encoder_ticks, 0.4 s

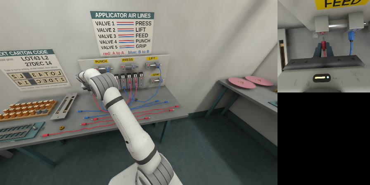R joints -14 43 67 -20 47 43, 805 132 102, 46 -14 -88, -30 -95 0, 15. Torso joints 375. Base. Head -29 37. Camera 0 108 601, 70 -39 -60, -49 -87 0
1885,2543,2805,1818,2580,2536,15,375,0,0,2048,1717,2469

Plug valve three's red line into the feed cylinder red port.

1893,2578,2741,1822,2607,2519,0,375,0,0,2048,1717,2469
